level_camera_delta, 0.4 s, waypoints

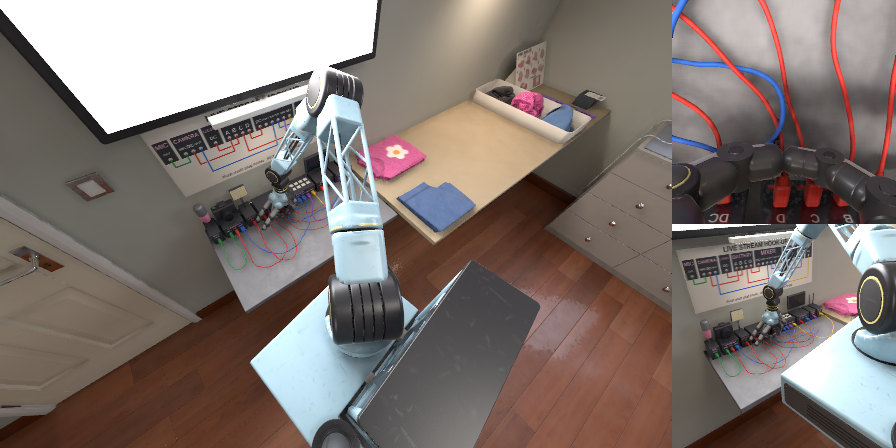R -257 963 757, -8 100 -1, -78 -7 -62, 0, tips 0 -12 159, 30 126 155, 0 7 161, -30 126 156. Base. Camera 994, 0 81 59, 100 0 0

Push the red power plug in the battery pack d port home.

R493497507500500500500t500512492i500500500m500481487r500501500 B500500500
